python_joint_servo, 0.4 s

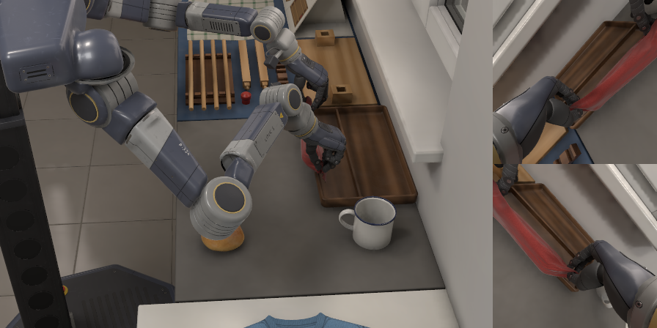R joints 50 61 -86 97 34 -71 48, 549 -192 77, -1 0 -100, 100 -2 -1, 0, tips 17 38 124, 25 52 126, 6 49 124, -10 43 56, -22 42 51. L joints 21 62 -72 71 49 -60 15, 612 29 78, -1 0 -100, -85 52 1, 0, tips 17 -37 123, 23 -52 126, 7 -51 125, -10 -43 56, -22 -42 51. Torso joints 530. Base. Camera -55 -1379 1155, 26 73 -63, 94 -34 0
right.servo_j([0.876, 1.059, -1.506, 1.691, 0.600, -1.237, 0.842])
right.gripper.move(0.000)
right.move_thumb(0.017, 0.038, 0.124)
right.move_index(0.025, 0.052, 0.126)
right.move_middle(0.006, 0.049, 0.124)
right.move_ring(-0.010, 0.043, 0.056)
right.move_little(-0.022, 0.042, 0.051)
left.servo_j([0.360, 1.089, -1.263, 1.236, 0.861, -1.049, 0.254])
left.gripper.move(0.000)
left.move_thumb(0.017, -0.037, 0.123)
left.move_index(0.023, -0.052, 0.126)
left.move_middle(0.007, -0.051, 0.125)
left.move_ring(-0.010, -0.043, 0.056)
left.move_little(-0.022, -0.042, 0.051)
torso.move(0.530)
base.move(0.000, 0.000, 0.000)

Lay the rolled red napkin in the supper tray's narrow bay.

right.servo_j([0.816, 1.053, -1.484, 1.514, 0.611, -1.128, 0.774])
right.move_thumb(0.017, 0.055, 0.118)
right.move_index(0.022, 0.042, 0.122)
right.move_middle(0.005, 0.043, 0.121)
right.move_ring(-0.010, 0.044, 0.056)
right.move_little(-0.021, 0.041, 0.051)
left.servo_j([0.245, 1.106, -1.228, 1.005, 0.904, -0.943, 0.155])
left.move_thumb(0.017, -0.054, 0.117)
left.move_index(0.022, -0.043, 0.122)
left.move_middle(0.006, -0.043, 0.121)
left.move_little(-0.021, -0.041, 0.051)
